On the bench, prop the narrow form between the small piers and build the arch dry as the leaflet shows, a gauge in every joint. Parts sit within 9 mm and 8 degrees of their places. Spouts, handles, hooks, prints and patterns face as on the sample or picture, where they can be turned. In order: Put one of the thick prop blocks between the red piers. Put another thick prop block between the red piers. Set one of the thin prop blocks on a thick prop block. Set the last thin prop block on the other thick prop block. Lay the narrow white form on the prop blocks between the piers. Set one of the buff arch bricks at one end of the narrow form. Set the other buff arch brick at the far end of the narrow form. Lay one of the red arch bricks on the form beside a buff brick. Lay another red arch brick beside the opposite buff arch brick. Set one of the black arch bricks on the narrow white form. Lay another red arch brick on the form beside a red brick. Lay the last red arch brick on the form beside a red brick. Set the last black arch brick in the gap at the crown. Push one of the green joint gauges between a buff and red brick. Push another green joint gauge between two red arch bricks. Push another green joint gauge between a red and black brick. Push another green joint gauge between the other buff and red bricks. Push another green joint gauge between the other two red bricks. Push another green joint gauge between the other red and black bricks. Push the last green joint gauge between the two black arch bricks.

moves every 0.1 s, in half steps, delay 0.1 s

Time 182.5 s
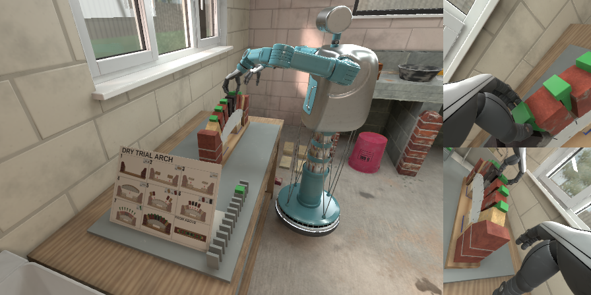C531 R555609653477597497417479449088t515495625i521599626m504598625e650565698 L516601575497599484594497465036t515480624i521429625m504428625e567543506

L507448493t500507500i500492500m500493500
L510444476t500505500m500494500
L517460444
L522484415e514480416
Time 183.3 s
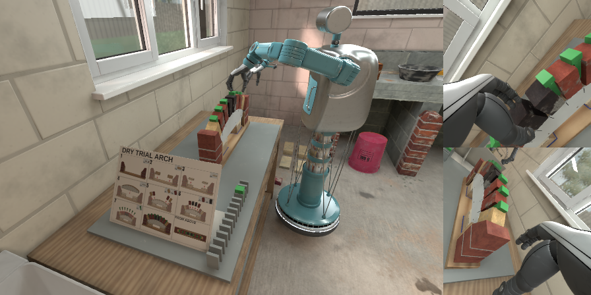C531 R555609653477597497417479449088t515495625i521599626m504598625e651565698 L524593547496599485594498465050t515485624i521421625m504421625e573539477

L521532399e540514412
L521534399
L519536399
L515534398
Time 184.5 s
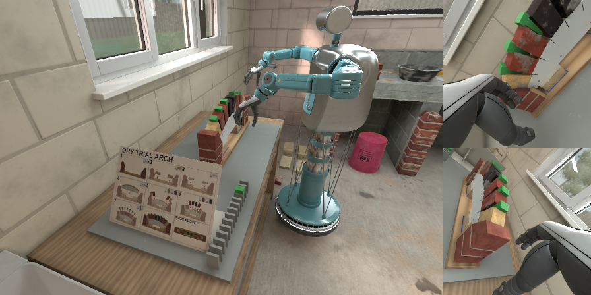C531 R555609653477597497417479449088t515495625i521599626m504598625e650565698 L529616481497599484594497465050t515485624i521421625m504421625e609558435

L485534399
L483534399
L479536398
L477536400
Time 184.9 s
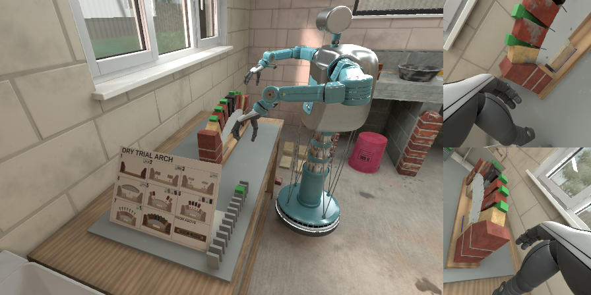C531 R555609653477597497417479449088t515495625i521599626m504598625e650565698 L525623459497599484594497465050t515485624i521421625m504421625e615561433

L479538402
L479542402
L480548404498498498500
L481554410e462504515
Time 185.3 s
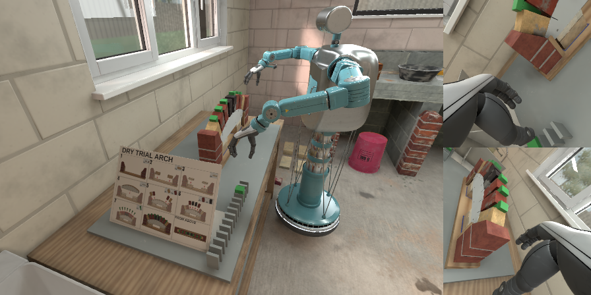C531 R555609653477597497417479449088t515495625i521599626m504598625e650565698 L521633438498599484594496466050t515485624i521421625m504421625e612563434

L482562420e455514520
L486566431e455528522
L493562457e465530520
L497546480e478526514
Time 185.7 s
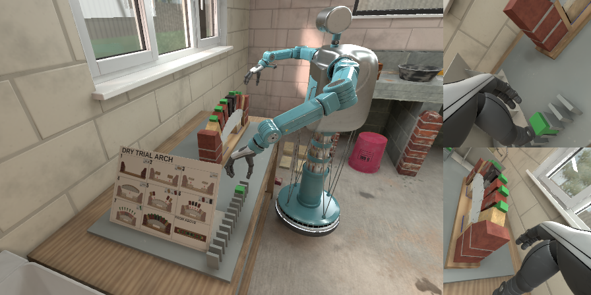C531 R555609653477597497417479449088t515495625i521599626m504598625e650565698 L518646424499599483594496466050t515485624i521421625m504421625e603567438

L499524494e491512508
hold
hold
hold
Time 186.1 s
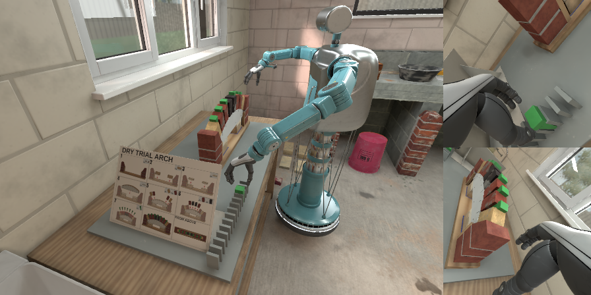C531 R555609653477597497417479449088t515495625i521599626m504598625e650565698 L518649423498599483594496466050t515485624i521421625m504421625e602569439

hold
L500500500
L500510500
L498528502496498501500
L498540502t500493500i500506500m500505500
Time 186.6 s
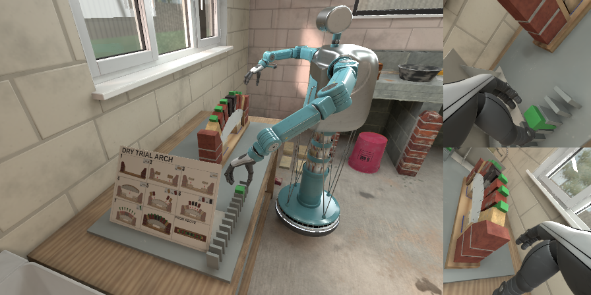C531 R555609653477597497417479449088t515495625i521599626m504598625e650565698 L517652424498598482594496467050t515485624i521421625m504421625e601570440

L502544500t500488500i500511500m500511500
L502534498t500494500i500503500m500501500
L502518500t501483497i499510498m501505499
Lt500496499i500505499
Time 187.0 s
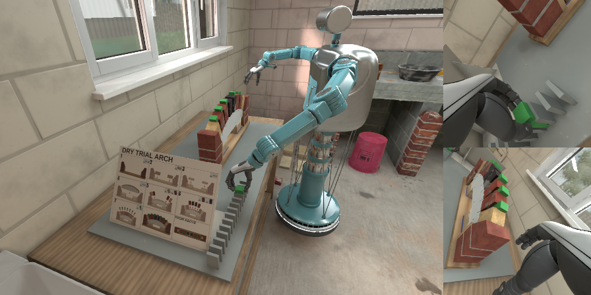C531 R555609653477597497417479449088t515495625i521599626m504598625e650565698 L518659423498598481594496467034t515476624i521428625m504426625e599574441

Lt502482495i499515497m500509498
Lt503470489i499523493m500513497
Lt504464485i499525491m500513496
Lt504465486i500524492
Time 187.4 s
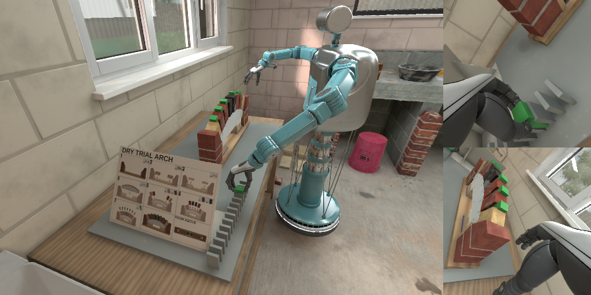C531 R555609653477597497417479449088t515495625i521599626m504598625e650565698 L518659424498598481594496467030t515475624i520430625m504429625e599574441

Lt504468488i500523493
L498490500t503471490i500521494m500511497
L498472502t503474491i499519494m500510497
L499444504t502478493i499516496m500508498
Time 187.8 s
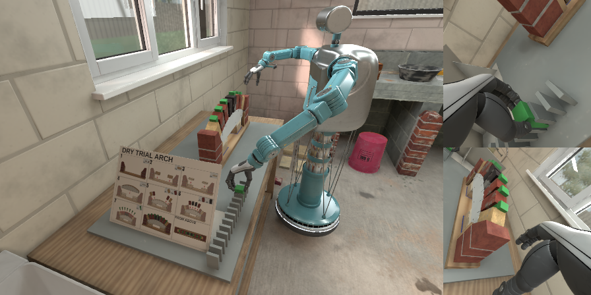C531 R555609653477597497417479449088t515495625i521599626m504598625e650565698 L517656424498598481594496467030t515475624i522430625m504429625e600573441

L497414505t502481495i499514497m500507498
L498400514t502483496i499512497m500506498
L503398530t502485496i499512497e539452477
L507406552t502485496i499510497m500505498
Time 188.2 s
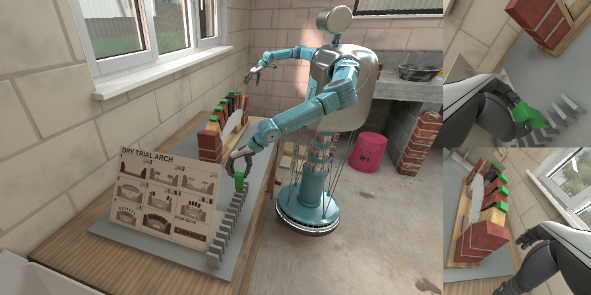C531 R555609653477597497417479449088t515495625i521599626m504598625e650565698 L517636427498598481594496467031t515476624i521430625m504429625e607563436

L512418571
L516430582502500500500t501482496i500512497m500506499
L517438590t502478494i500515496m501507498
L516444597t502476493i500516496m501508498
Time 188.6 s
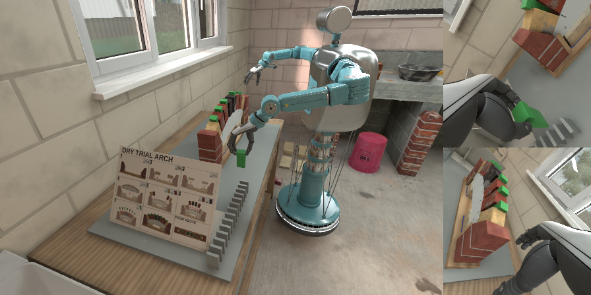C531 R555609653477597497417479449088t515495625i521599626m504598625e650565698 L521621444498598481594496467031t515476624i521430625m504429625e614560433

L519448598t502477493
L519452600502502502500
L517454601t501479494i499515496m500507498
L513454601e476478512
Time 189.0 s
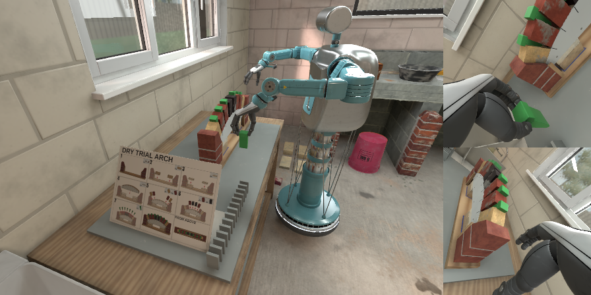C531 R555609653477597497417479449088t515495625i521599626m504598625e650565698 L525610466497598482594497466031t515475624i521430625m505430625e614558433

L509454604504500499500e465470518
L505456603t502480495i500514497e457462523
L501456601502500500500
L497454602t502481495i500513497
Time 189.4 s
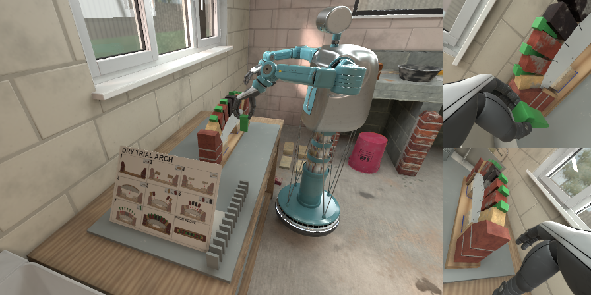C531 R555609653477597497417479449088t515495625i521599626m504598625e650565698 L526600488497599483594498467031t515476624i521430626m504430625e605551438

L493454603502502502500m500506498
L487454604t502482495i499512497
L482454600t502483496e443450560
L478454599504500499500i499511497e445452568
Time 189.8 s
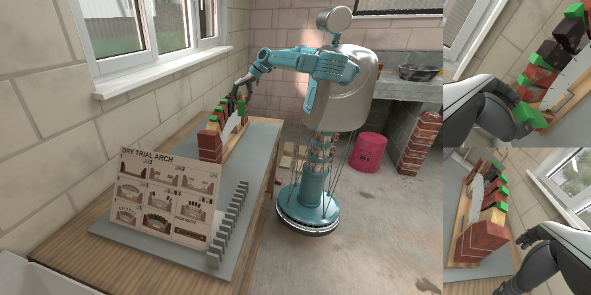C531 R555609653477597497417479449088t515495625i521599626m504598625e650565698 L524590510496599484594498466031t515476624i521430626m504430625e592541449

L476452599e450454573
L472456600502500502500
L468458599
L468462599
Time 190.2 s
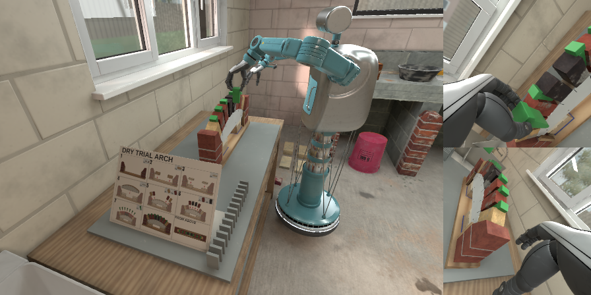C531 R555609653477597497417479449088t515495625i521599626m504598625e650565698 L518581531496599485594499466031t515476624i521430625m504430625e581533467

L468468601502502502500
L468482599e469484592
L471502590
L477520567
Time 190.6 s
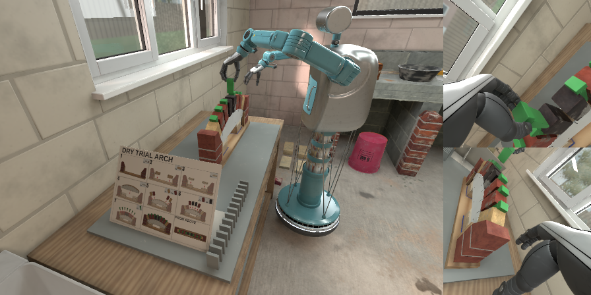C531 R555609653477597497417479449088t515495625i521599626m504598625e650565698 L511577552495599486594499466031t515476624i521430625m504430625e574530487

L486534537
L494530513
L500514502
L502504500
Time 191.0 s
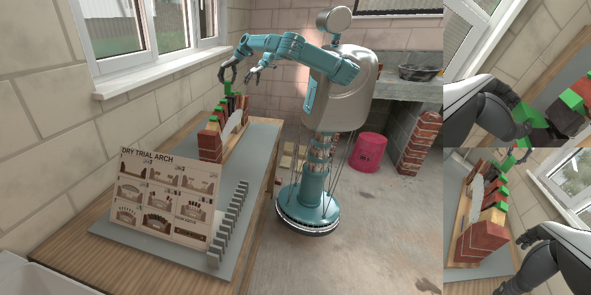C531 R555609653477597497417479449088t515495625i521599626m504598625e650565698 L510582557495599486594500465031t515476624i521430625m504430625e571533491

hold
hold
L500506500496500501500
L500514500492500499500
L500534500492500499500
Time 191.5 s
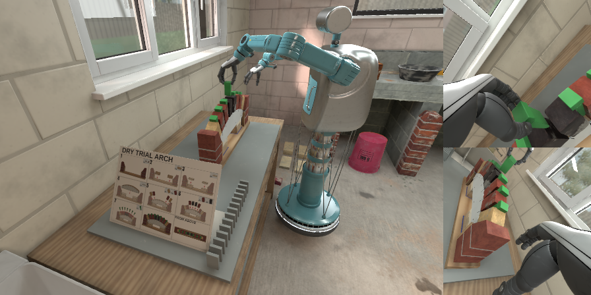C531 R555609653477597497417479449088t515495625i521599626m504598625e650565698 L510583557495599484594500465031t515476624i521430625m504430625e571533492

L500556500494500499500
L502568500
L502566500e492524499
L500550500e494514503
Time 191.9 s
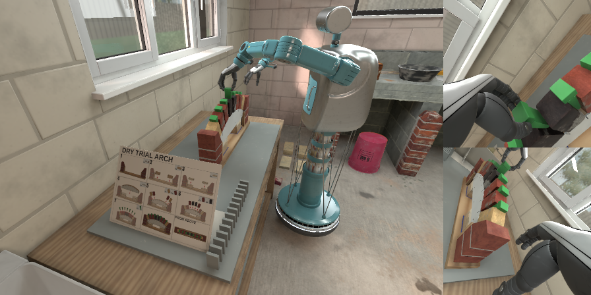C531 R555609653477597497417479449088t515495625i521599626m504598625e650565698 L510595557495598481594498465031t515476624i521430625m504430625e569538493

L500530502t501486497i500509498m500504499
Lt500495499i500503499m500501499
Lt500501500i500499500m500499500
Lt500501500i500499500m500499500
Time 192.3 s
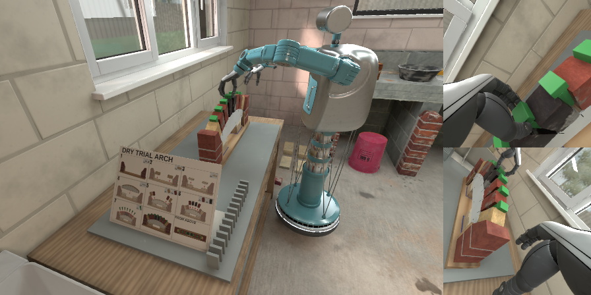C531 R555609653477597497417479449088t515495625i521599626m504598625e650565698 L510601557495598481594498466032t515476624i521430625m504429625e569539493

L500498500t500502500i500498500m500498500
L500482500t500502500i500498500m500498500
L500462498t500506500i500494500m500494500
L501438494500498500500t500508500i500493500m500493500
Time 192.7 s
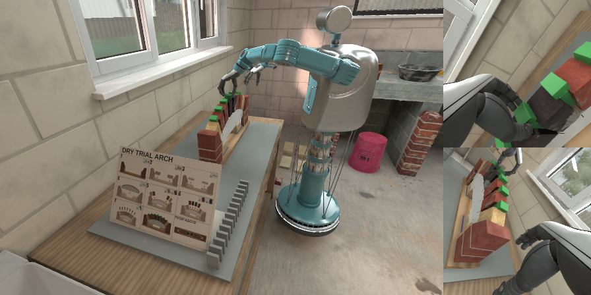C531 R555609653477597497417479449088t515495625i521599626m504598625e650565698 L510597557495598481594498465039t515480624i521426626m504426625e569538493

L506422487500496500500t500502500i500498500m500499500
L515424469502494500500t500505500i500496500m500496500
L524442449504492499500t500509500i500491500m500492500e526466451
L532468428504490499500t500515500i500485500m500485500
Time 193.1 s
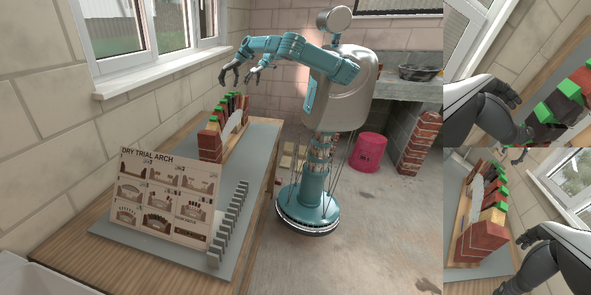C531 R555610653477597497417479449088t515495625i521599626m504598625e650565698 L513582550496598482595498469052t515487624i521420626m504420625e573531487

L540486412504490499500t500518500i500483500m500483500
L542492410504490499500i500487500m500487500
L539494416502492498500
L530496436500494498500m500497500
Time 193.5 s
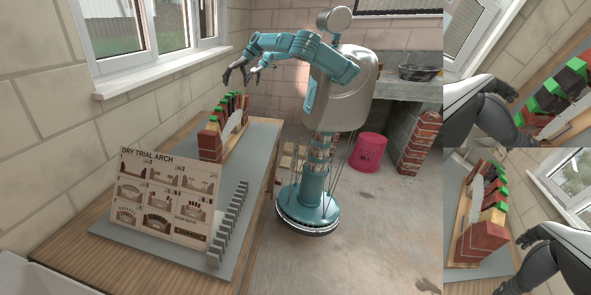C531 R555609653477597497417479449088t515495625i521599626m504598625e650565698 L521580532497599485597499476087t515504624i521402626m504403625e581531468

L519498458e526500461
L510500478
hold
hold
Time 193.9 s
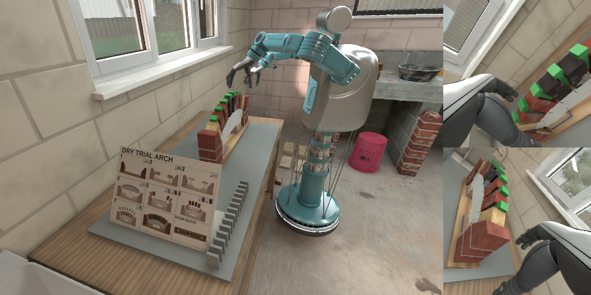C531 R555609653477597497417479449088t515495625i521599626m504598625e650565698 L524579526498599485597499477088t515505624i521401626m504402625e585531463

hold
hold
hold
hold
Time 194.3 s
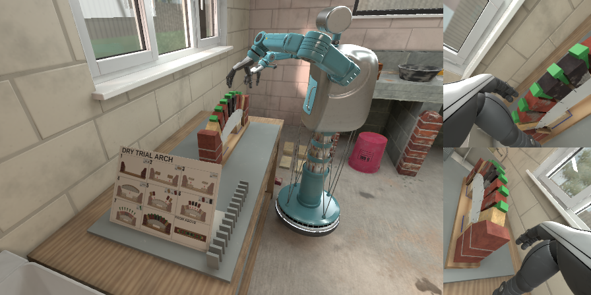C531 R555609653477597497417479449088t515495625i521599626m504598625e650565698 L524579526498599484597499477088t515505624i521401626m504402625e584531463

hold
hold
hold
hold
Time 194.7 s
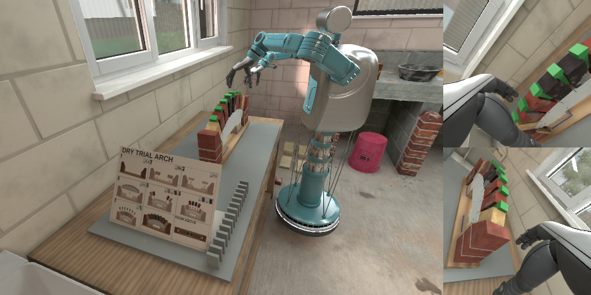C531 R555609653477597497417479449088t515495625i521599626m504598625e650565698 L524579526498599484597499477088t515505624i521401626m504402625e584531463

done
